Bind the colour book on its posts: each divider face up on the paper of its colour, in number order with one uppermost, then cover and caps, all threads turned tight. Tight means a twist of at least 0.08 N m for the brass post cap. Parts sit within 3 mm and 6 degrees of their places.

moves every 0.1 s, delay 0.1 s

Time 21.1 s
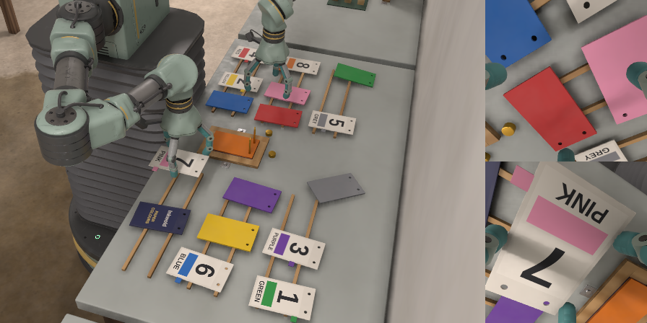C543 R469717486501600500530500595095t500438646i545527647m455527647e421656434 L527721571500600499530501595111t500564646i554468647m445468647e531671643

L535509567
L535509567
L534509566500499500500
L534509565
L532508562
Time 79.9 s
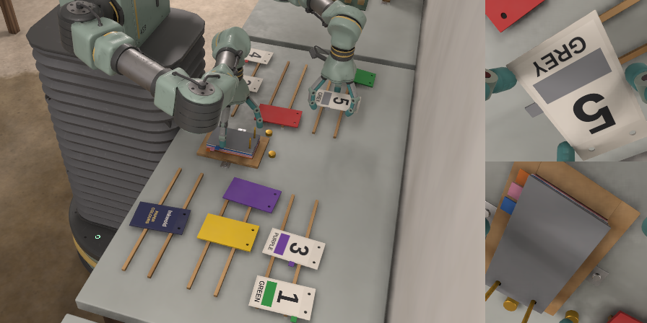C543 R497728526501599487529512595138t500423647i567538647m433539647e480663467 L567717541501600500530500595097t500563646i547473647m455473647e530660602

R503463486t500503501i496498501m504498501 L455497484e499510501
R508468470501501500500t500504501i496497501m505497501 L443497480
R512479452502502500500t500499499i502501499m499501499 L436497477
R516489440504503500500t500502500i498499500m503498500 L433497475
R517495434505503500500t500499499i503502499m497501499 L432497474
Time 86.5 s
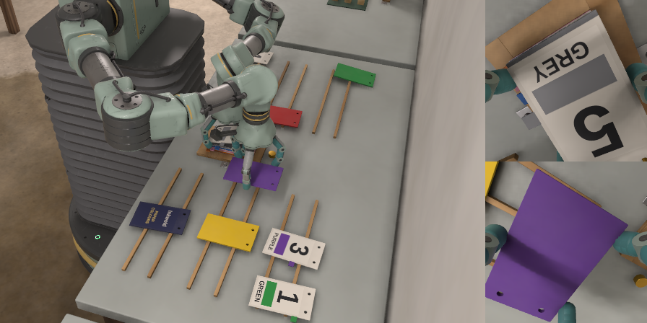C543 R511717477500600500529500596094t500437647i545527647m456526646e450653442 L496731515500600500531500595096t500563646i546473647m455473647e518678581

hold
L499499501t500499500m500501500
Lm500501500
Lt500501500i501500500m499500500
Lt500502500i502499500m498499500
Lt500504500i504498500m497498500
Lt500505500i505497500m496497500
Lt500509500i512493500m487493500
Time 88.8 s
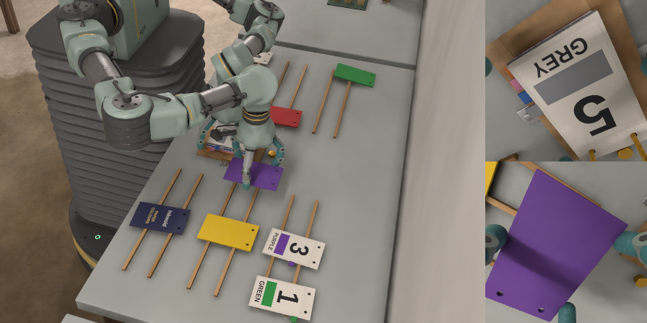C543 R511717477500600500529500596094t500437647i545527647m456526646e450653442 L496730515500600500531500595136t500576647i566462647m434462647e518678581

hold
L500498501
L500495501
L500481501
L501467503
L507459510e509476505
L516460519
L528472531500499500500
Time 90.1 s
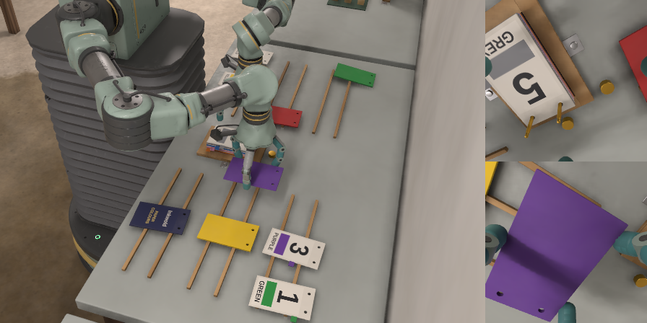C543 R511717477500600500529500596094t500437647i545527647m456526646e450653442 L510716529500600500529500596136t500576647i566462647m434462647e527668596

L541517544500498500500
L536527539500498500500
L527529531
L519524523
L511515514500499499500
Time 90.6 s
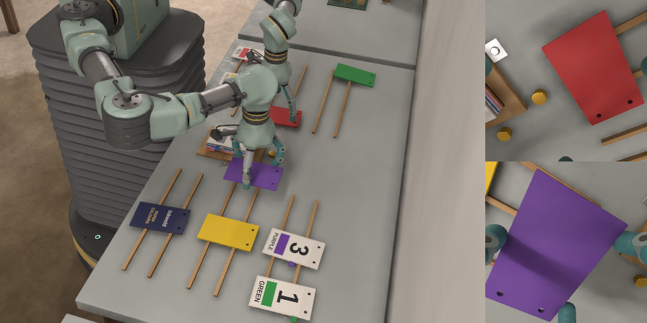C543 R511717477500600500529500596094t500437647i545527647m456526646e449653442 L527724546500600500526500596136t500576647i566462647m434462647e531673617

hold
hold
hold
hold
L499508500t500496500i497502500m503502500
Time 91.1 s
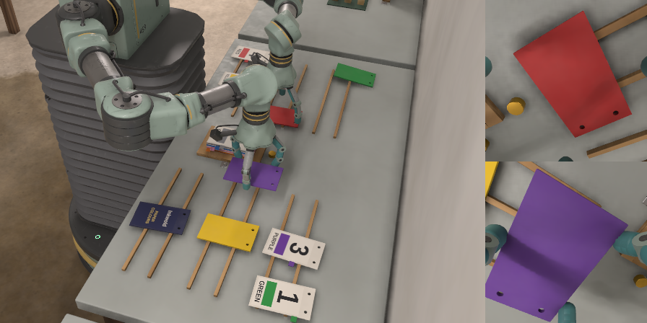C543 R511717477500600500529500596094t500437647i545527647m456526646e449653442 L529727549501600500526500597136t500576647i566462647m434462647e531674619

L499517499500501500500t500488500i490506500m510506500
L498523498i490506500m510506500
L499522499t500492500i490505500m509506500
L499516500t500495500i496502500m504503500
L499510501t500496500i496502500m504502500
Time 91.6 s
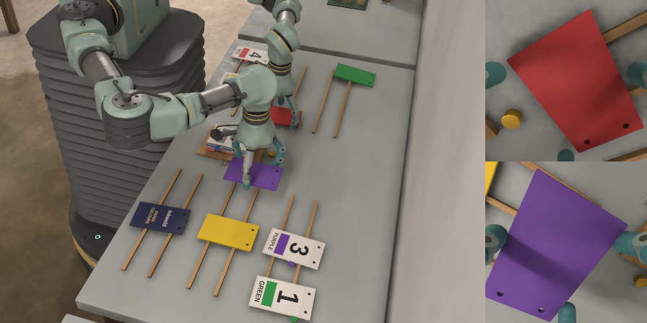C543 R511717477500600500529500596094t500437647i545527647m456526646e449653442 L529734548500600500526500596110t500564647i554469647m446468647e530678618

Lt500495500i496502500m504502500
Lt500503500i498502500m503501500
Lt500499500i493504500m507504500
Lt500498500i492505500m508505500
Lt500494500i491505500m509506500
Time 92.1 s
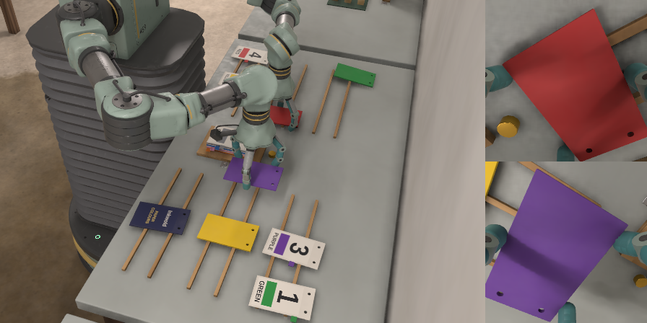C543 R511717477500600500529500596094t500437647i545527647m456526646e449653442 L529736548501600500526500596098t500562647i547472647m453472647e530680618

Lt500492500i493505500m507505500
Lt500493500i496504500m504504500
Lt500494500i500503500m500503500
Lt500496500i501503500m499503500
Lm498502500
L500498501t500497500i501502500
L499494501
L498482499i501501500m499501500
L494468496
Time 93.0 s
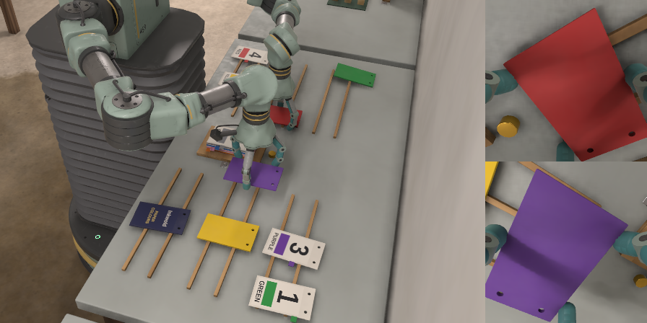C543 R511717477500600500529500596094t500437647i545527647m456526646e449653442 L529736548501600500526500596096t500562646i545473647m455473647e530679618

L488452488500501500500i501501500
L479444480
L468452469
L458467459500501500500
L451483452500502500500
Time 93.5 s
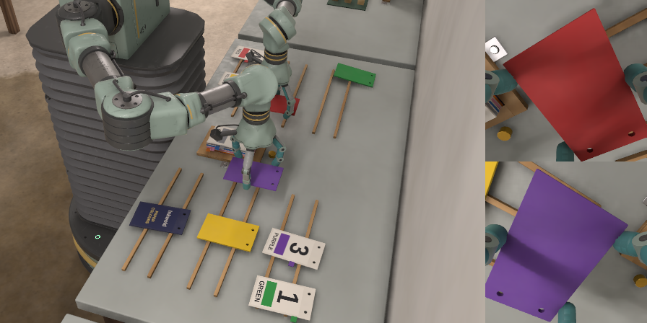C543 R511717477500600500529500596094t500437647i545527647m456526646e449653442 L522719541501600500527500596096t500561646i546472647m454472647e531668608

L448492448e481503440
L447497447
L448500449499501500500m499501500
L458505459
L469509471499501500500
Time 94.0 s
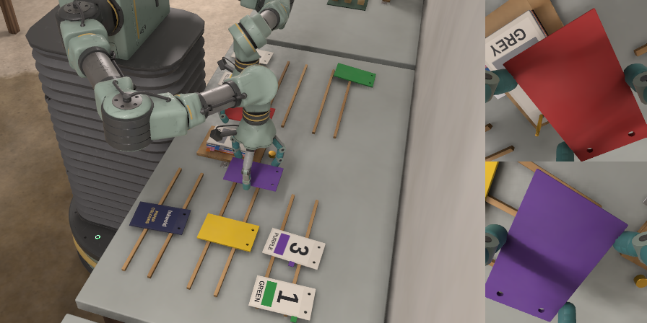C543 R511717477500600500529500596094t500437647i545527647m456526646e449653442 L505716523501600500529500596096t500561646i546472647m454472647e524669589

L483509485
L492505494
L497501499
hold
hold
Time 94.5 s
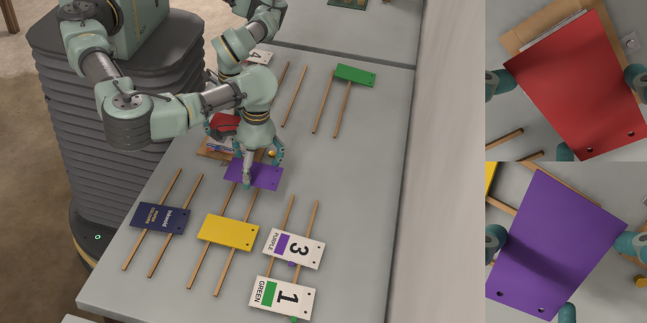C543 R511717477500600500529500596094t500437647i545527647m456526646e450653442 L497719515501600500529500596096t500561646i546472647m454472647e519671581

hold
L499500500
L499502500
hold
hold
L499502501
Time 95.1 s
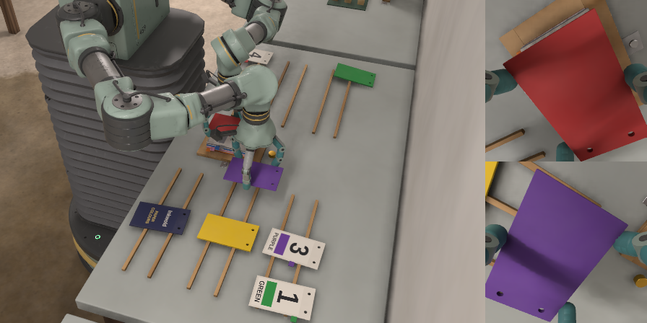C543 R511717477500600500529500596094t500437647i545527647m456526646e450653442 L496720515501600500530500596096t500561646i546472647m454472647e519672581

L499503501
L499507501
L499508501
hold
hold
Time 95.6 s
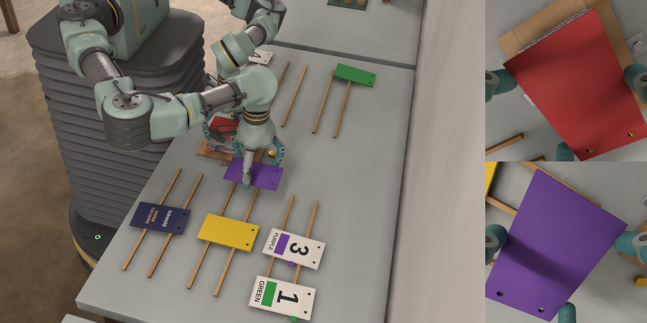C543 R511717477500600500529500596094t500437647i545527647m456526646e450653442 L496723515501600500530500596096t500561646i546472647m454472647e519673581

L500500502
hold
hold
L499508501
L499517501
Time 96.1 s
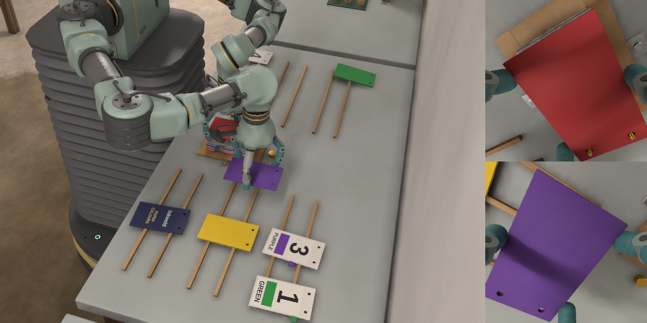C543 R511717477500600500529500596094t500437647i545527647m456526646e450653442 L497723515501600499530500596097t500561646i546472647m454472647e519674581

L499519501
L500514501
L500507501
hold
hold
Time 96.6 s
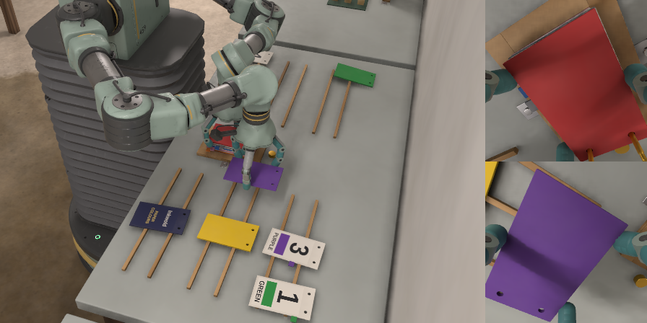C543 R511717477500600500529500596094t500437647i545527647m456526646e450653442 L497729515501600500529500596097t500561646i546472647m454472647e518677581

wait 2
L499498501t500499500i500501500m500501500
L499494501t500501500i500501500m501500500
L499481501t500502500i501499500m499499500
L499467504t500503500i503498500m497498500
L501461517t500503500i504497500m495498500
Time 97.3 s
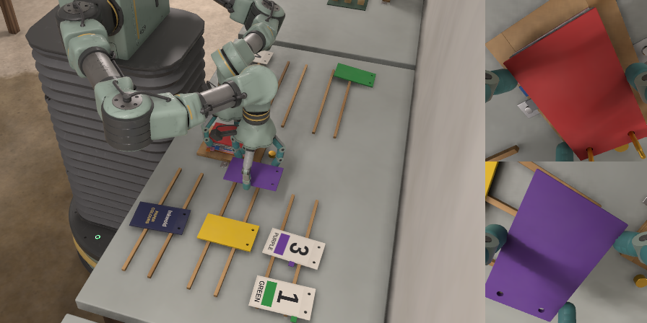C543 R511717477500600500529500596094t500437647i545527647m456526646e450653442 L497727515501600500529500596098t500563646i546472647m454472647e518677581

L504464534501500500500t500507500i510495500m490495500
L507476553t500514500i516492500m484492500
L509487565t500510501i516492500m485492500
L510497572t500507500
L511503574500501500500t500501500m496498499
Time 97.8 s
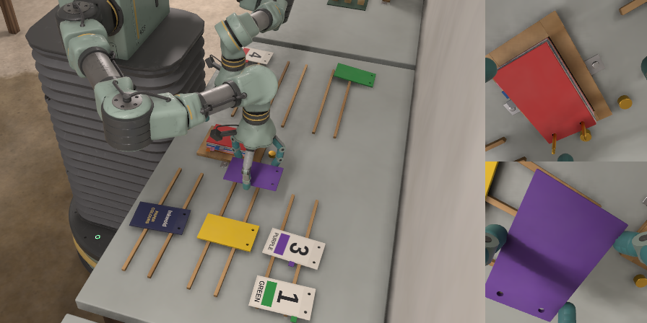C543 R511717477500600500529500596094t500437647i545527647m456526646e450653442 L499717530501600500529500596134t500577647i564463647m436462647e525670591

L512507575
L512509574t500499500e511513572
L512510574
L512511574
L513511574500501500500
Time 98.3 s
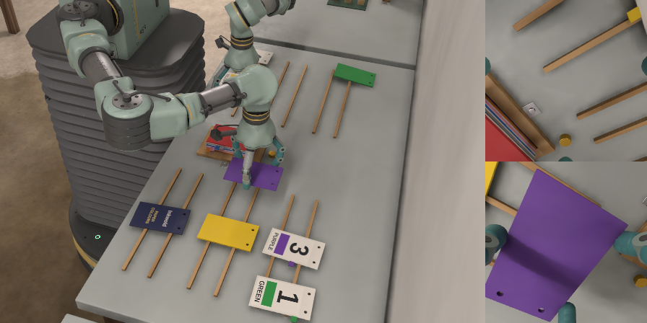C543 R511717477500600500529500596094t500437647i545527647m456526646e449654442 L504720558501600499530500595137t500577647i566461647m434461646e532674618

L513511573
L513510573
L513510573501501500500
L516509573
L518507572
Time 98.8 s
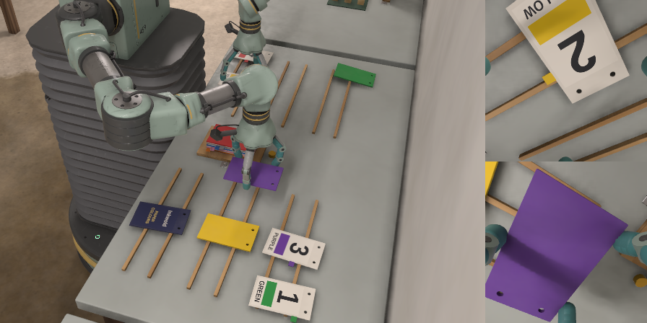C543 R511717477500600500529500596094t500437647i545527647m456526646e449654442 L511725589501600499532500595137t500577647i566461647m434461646e527675657

L518505572500501500500
L516504573500501500500
L506503572
L498503568
L491502555500501500500
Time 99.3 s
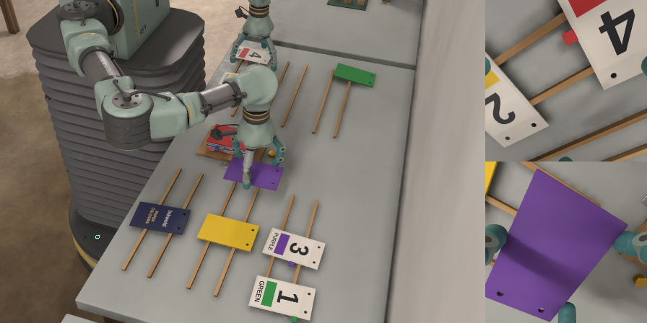C543 R511717477500600500529500596094t500437647i545527647m456526646e449654442 L516727615500600499533500595137t500577647i566461647m434461646e514672682

L490501540
L492500523
R499499500
hold
hold
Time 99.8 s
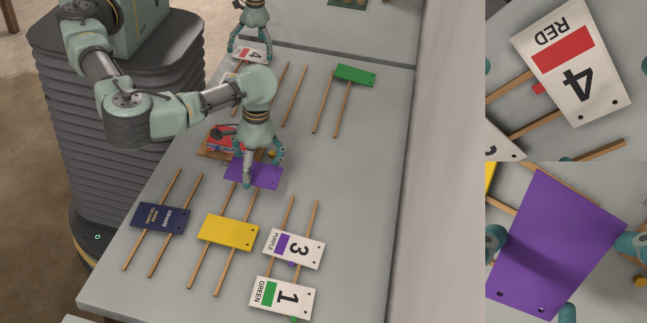C543 R511717477500600500529500596094t500437647i545527647m456526646e449654442 L514727628500600499533501594137t500577647i566461647m434461646e501668697

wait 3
L498499499
hold
hold
L499499499
hold
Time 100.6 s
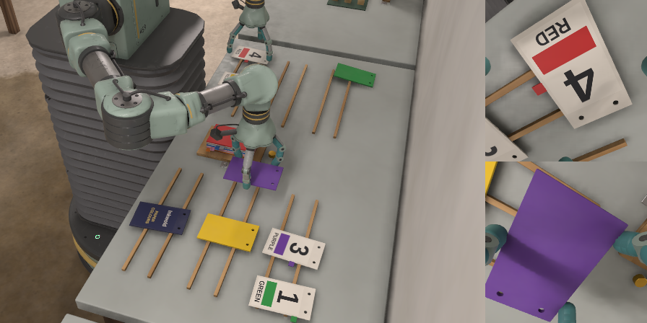C543 R511717477500600500529500596094t500437647i545527647m456526646e449654442 L513727627500600499533500594137t500577647i566461647m434461646e502668697

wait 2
L498508501t500492500i494504500m508505500
L498518503500501500500t500488500i490506500m511507500
L498524503t500489500i491506500m510507500
L498524502t500493499i491505499m509506500
L499517501t500496500i492505500m505503500
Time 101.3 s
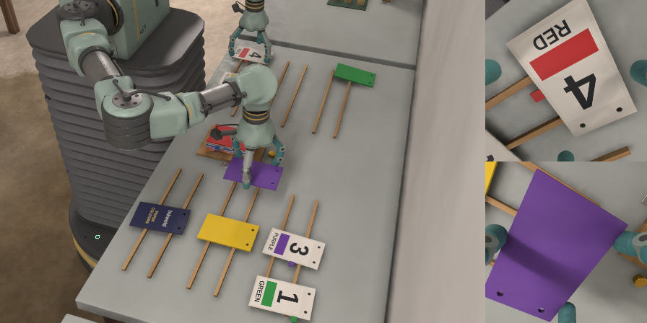C543 R511717477500600500529500596094t500437647i545527647m456526646e449654442 L513733628500600499534500594113t500565647i557467647m445468646e501670697

L499510500t500496500i496502500m504502500
Lt500498500
Lt500500501i494504500m507504500
Lt500499501i491505500m510506500
hold
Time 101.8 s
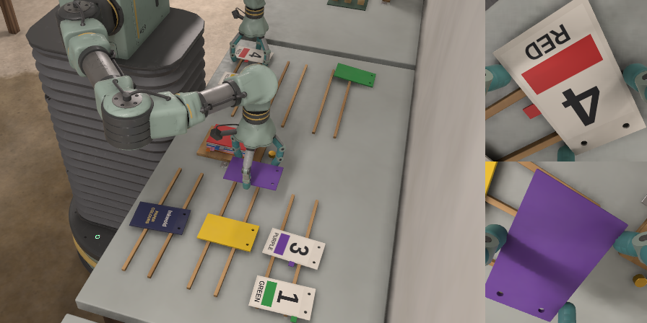C543 R511717477500600500529500596094t500437647i545527647m456526646e449654442 L513736628500600499534500594101t500562647i549471647m452472646e500671697

Lt500492500i492505500m508505500
Lt500493500
Li496503500m503502500
Lt500496500i497503500m503502500
Lt500501499i509495500m489494500
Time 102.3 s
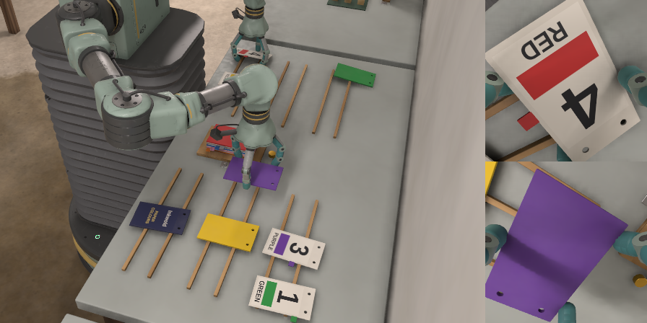C543 R511717477500600500529500596094t500437647i545527647m456526646e449654442 L513736628500600499534501594086t500557647i542475647m459476647e500671697

Li511494500m488493500
Li512494499m487493499
Li508496499m494497499
Lt500502501i503498500m499499500
Lt500510500i506496500m494496500
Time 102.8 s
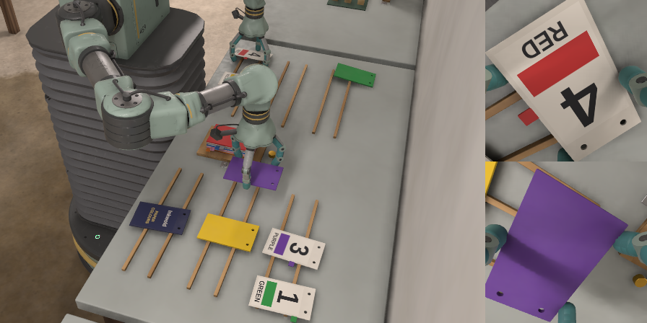C543 R511717477500600500529500596094t500437647i545527647m456526646e449654442 L513736628500600499534500594105t500558646i554469646m447469646e500671697

Lt500513500i507495500m492495500
hold
Lm496498500
Li501500500
Li501500500
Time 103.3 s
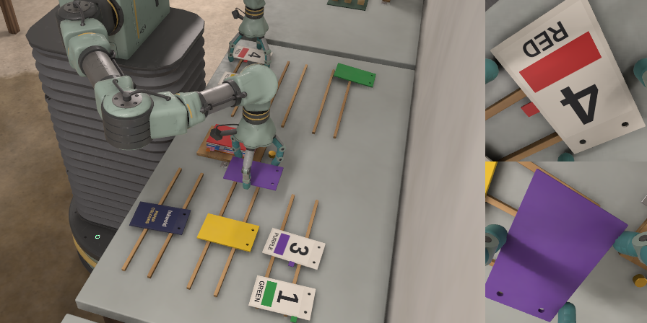C543 R511717477500600500529500596094t500437647i545527647m456526646e449654442 L513736628500600499534500594125t500571647i561464646m439465646e500671697

hold
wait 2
L498499498t500493500i494503500m506503500
L497499495t500487500i489506500m511506500
L495499493i489506500m511506500
L495499492t500493500i495503500m505503500
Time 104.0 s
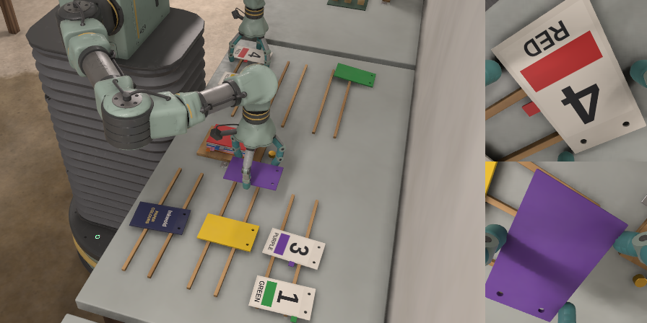C543 R511717477500600500529500596094t500437647i545527647m456526646e449654442 L513736627500600499534501594114t500565647i556467646m444467646e501672697

L495499493t500505500i498502500m502502500
L496499495t500502501i494504501m506504501
L497499497t500500501i493505501m507504501
Lt500493500i491505500m509505500
Lt500493500i491505500m509505500
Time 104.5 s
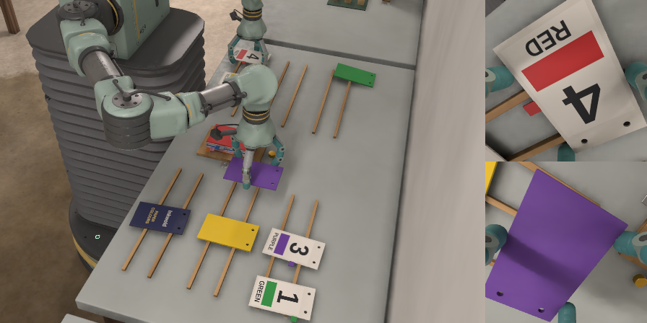C543 R511717477500600500529500596094t500437647i545527647m456526646e449654442 L512736625500600499534501594100t500563647i548472647m452472647e502673695

L499500500501500500500t500492499m507505499
Lt500494500i496504500m504504500
Lt500496500i499503500m502503500
Li500503500m500503500
Lt500497500i501502500m499502500
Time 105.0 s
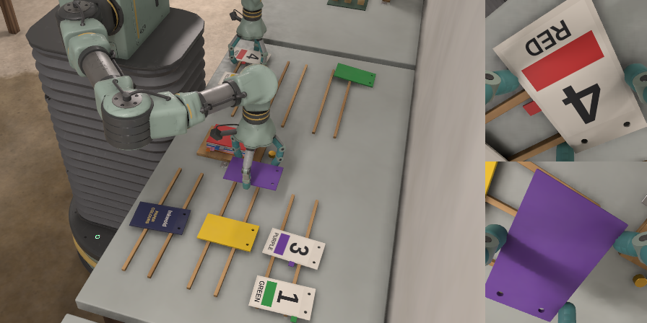C543 R511717477500600500529500596094t500437647i545527647m456526646e449654442 L511736625500600500534500594095t500562646i545473647m455473647e503673694

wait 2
L503491490t500497500i501501500m499501500
L506483477
L510480457500499500500
L509482442t500498501
L501487432
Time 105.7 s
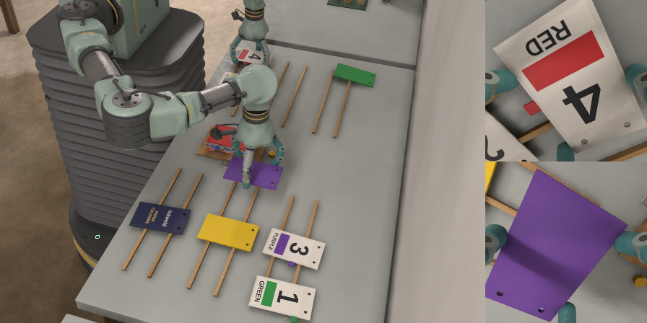C543 R511717477500600500529500596094t500437647i545527647m456526646e449654442 L513732617500600500534500594096t500562646i546473647m454473647e508674689

L492488427
L483488427500499500500
L479486427
L481484428
L484482427499499500500
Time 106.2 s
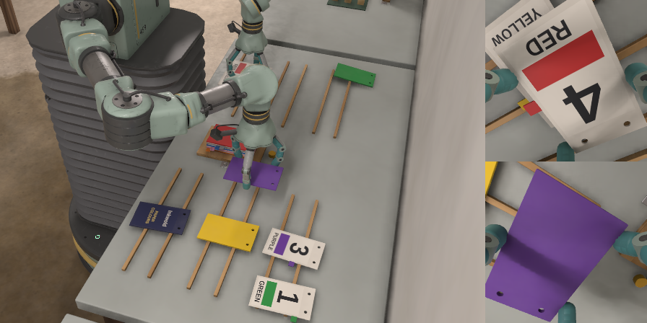C543 R511717477500600500529500596094t500438647i545527647m456526646e449654442 L509727587500600500533500595097t500562647i546473647m454473647e527679653

L488481427
L490480427
L490479427499499500500
L490480427
L490481427
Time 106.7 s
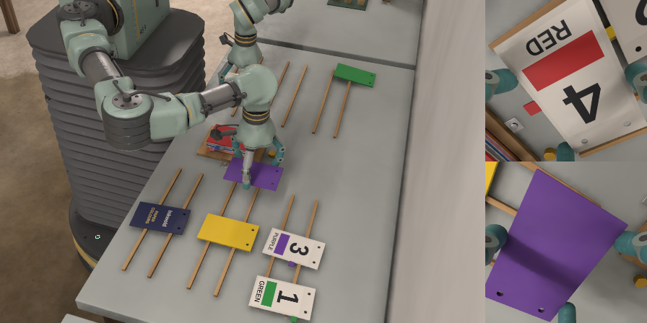C543 R511717477500600500529500596094t500437647i545527647m456526646e449654442 L505720558500600500531500595097t500562647i546473647m454473647e531676621

L490485426499499500500
L491489426
L491494426
L491497427499499500500
L492501431
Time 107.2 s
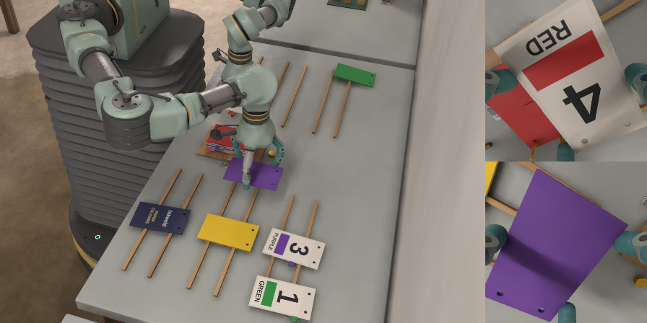C543 R511717477500600500529500596094t500437647i545527647m456526646e449653442 L502716531499600500530500595097t500562647i546473647m454473647e527672598

L493506446
L496510464
L498509483
L499505494
hold
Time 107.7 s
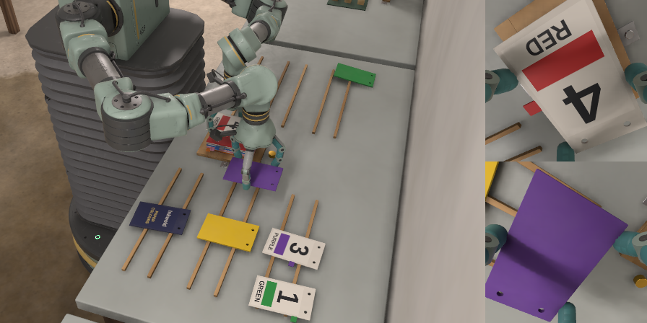C543 R511717477500600500529500596094t500437647i545527647m456526646e450653442 L500719514499600500530501595097t500562647i546473647m454473647e519671581

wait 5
L500499502
hold
hold
L499500502501500500500
L499501502
